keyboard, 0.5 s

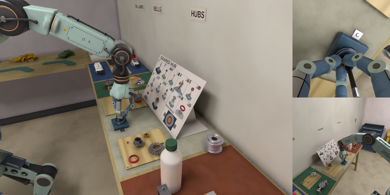R -128 441 659, -11 99 -4, -94 -11 -33, 6, tips 0 -9 146, 10 7 146, -10 6 147. Base. Camera 490, -3 48 87, 100 6 0

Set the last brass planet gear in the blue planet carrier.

> d1 f2 i1 l2 z8 thumb 0 -8 3 index 9 5 3 middle -10 6 4
